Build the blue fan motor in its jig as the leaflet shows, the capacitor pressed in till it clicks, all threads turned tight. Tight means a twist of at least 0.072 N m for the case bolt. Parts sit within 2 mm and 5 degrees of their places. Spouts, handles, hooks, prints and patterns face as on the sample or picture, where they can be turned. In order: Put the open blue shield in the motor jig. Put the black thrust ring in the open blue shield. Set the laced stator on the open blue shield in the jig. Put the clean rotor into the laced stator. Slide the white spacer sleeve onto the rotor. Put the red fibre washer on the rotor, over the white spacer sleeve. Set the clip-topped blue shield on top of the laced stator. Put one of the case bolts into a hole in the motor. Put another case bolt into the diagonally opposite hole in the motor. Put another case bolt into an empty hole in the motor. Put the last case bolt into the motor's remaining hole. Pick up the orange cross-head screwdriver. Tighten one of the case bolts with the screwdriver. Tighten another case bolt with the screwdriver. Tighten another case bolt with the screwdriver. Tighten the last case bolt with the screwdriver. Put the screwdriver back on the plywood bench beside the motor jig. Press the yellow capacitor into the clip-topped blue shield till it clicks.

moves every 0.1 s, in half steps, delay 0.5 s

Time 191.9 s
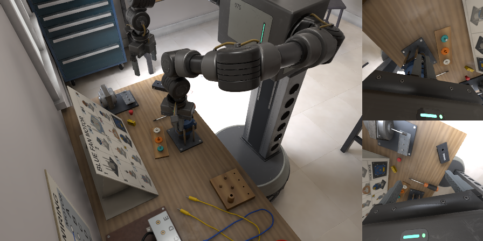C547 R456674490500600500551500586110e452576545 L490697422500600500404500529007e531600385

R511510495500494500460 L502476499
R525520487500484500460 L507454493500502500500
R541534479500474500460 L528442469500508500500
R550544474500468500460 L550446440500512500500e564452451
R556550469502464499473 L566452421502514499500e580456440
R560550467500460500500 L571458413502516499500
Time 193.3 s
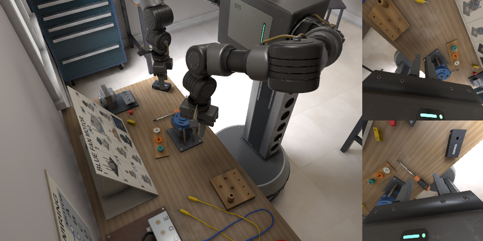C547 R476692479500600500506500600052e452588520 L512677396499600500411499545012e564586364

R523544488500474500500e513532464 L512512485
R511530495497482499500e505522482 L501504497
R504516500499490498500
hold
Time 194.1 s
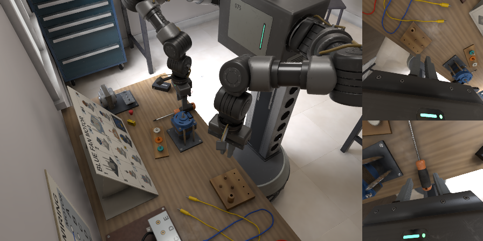C547 R492711470500600500461500592052e457602501 L528674376500600500418500557012e583585357

R495532503
R497544502 L500500500
R497544499
R500538500
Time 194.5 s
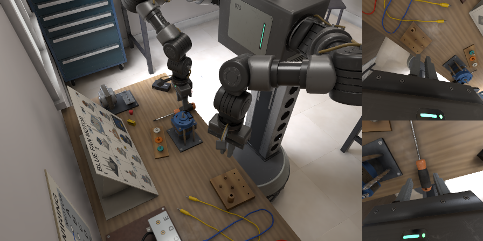C547 R492711470500600500461500592052e457602501 L528674376500600500418500557012e583585357

R500524500
R501512502
R501504502
hold
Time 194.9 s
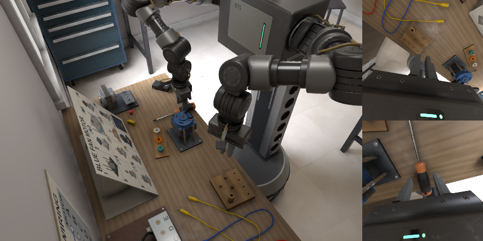C547 R491718470500600500461500592052e456609500 L528674376500600500418500557012e583585357

R500500500500500500475
hold
hold
hold
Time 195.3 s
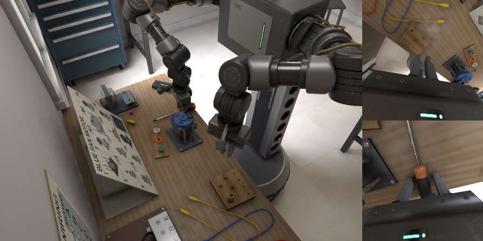C547 R491723470500600500461500592052e456612499 L528674376500600500418500557012e583585357

hold
hold
R500498500500500500495
hold
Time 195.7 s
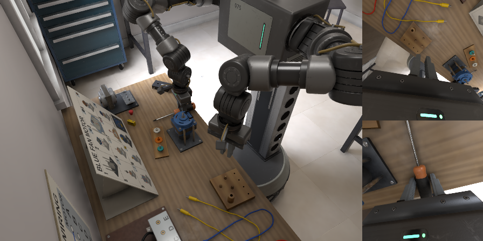C547 R491723470500600500461500592032e456612499 L528674376500600500418500557012e583585357

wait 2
R500478500
R500454500
R500434500
R500428500500502500500
R499434498496512498500
R500448496491520494500e492460533 L499498503501498502540
R499456491487528491500e484470543 L492494514504494502540
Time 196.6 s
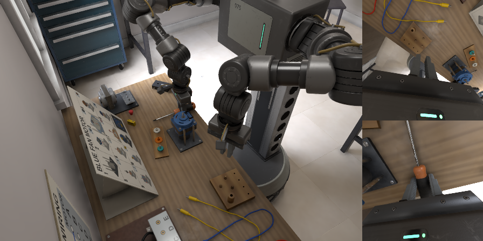C547 R491720470500600500461500592031e456609500 L528674376500600500418500557012e583585357

R497456488485532488500e481478549 L483488529508486505540
R496458486486534485500e479484553 L473482548513478506526
R494456483486536485500 L466474562517472508500
R494458483488536484500 L463472568520468509500
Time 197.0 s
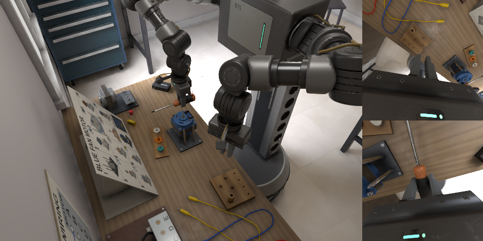C547 R491707470501600498466503594031e455598505 L529674376500600500418500557012e583585357

R493456481488534484500 L464472570521466508500
R494458483488534481500 L463472568523466507500
R496458482488534481500 L461470569523468507500
R494458483490534480500 L460470572522468505500e486500504
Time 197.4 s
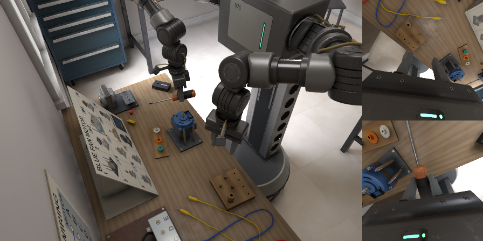C547 R491698467508599487489514598031e451594516 L524671383496600506412494547054e582585357

R493456481490532480500 L460470572524468504500e484498505
R493456481492532479500 L462468571525468503500
R494456483491532478500 L463468568527468502500
R494456483492532476500 L463470568526470500500
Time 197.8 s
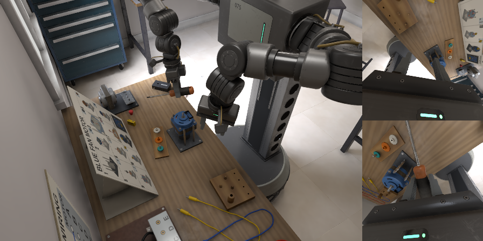C547 R489689464515596476516522596031e448593527 L517665397488597519404484523054e580586357

R494456483492530476500 L461470569526470500500
R493456481494530475500e496500535 L461468569528470499500
R494458483493530474500e495502534 L463470568529472498500e476510508
R496460482495530473500 L464472567528472496500
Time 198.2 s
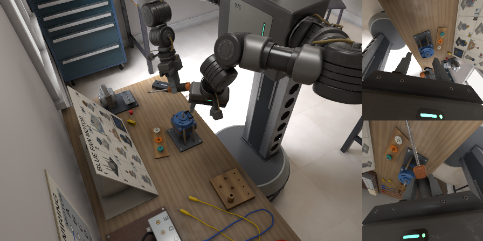C547 R488680460522591465541523588031e446593536 L509658412480593532402480497054e576586359

R495468484495528473500 L465476564528472496500
R495480489495526473500 L470486557528474496500
R496490490496524474500 L474496545527476495500
R499500491497518481500 L483506529521482496500
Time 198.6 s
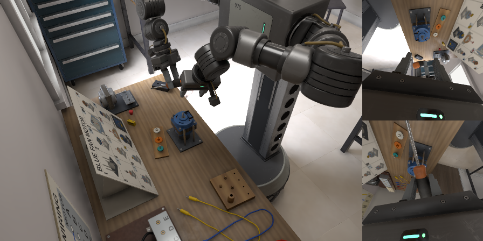C547 R486671456529585455563518575031e445593544 L501652426473586543405483473054e571588360

R501506494499512487500 L491512515515488498500
R502506499500506493500 L499508506
hold
hold
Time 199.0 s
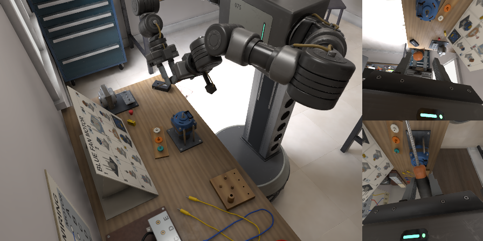C547 R485666453535576446580507560031e443598550 L494648439466577554412494453054e565593360

L502500499500500500500
hold
L497508507
L490522518
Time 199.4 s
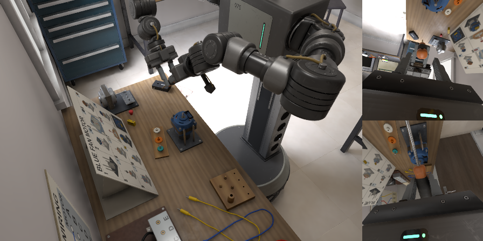C547 R485667452537573442584500554031e442601551 L492650442463573558416500446054e564596360

L483536529
L477544535
L477542535e458518519
L482534528
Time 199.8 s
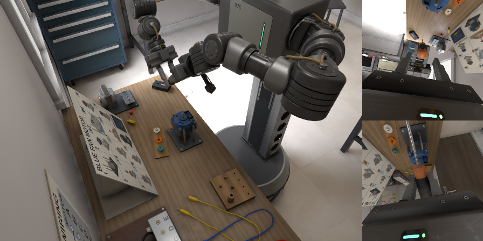C547 R485667452537573442584500554031e442601551 L492650442463573558416500446054e564597360

L487522517
L495512508
hold
hold
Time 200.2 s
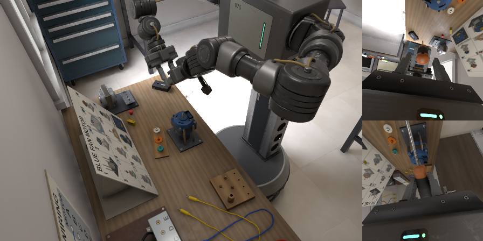C547 R485667452537573442584500554031e442601551 L488658448463573558416500446054e556601363

L501498502500500500460
L501498502500500500460
L500498500500500500460
L502500499500500500460
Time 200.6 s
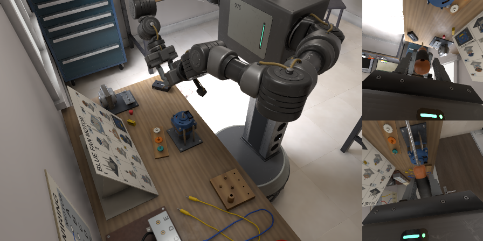C547 R485667452537573442584500554031e442601551 L486662451463573558416500446054e553603364

L500500500500500500467
hold
L500500500
hold
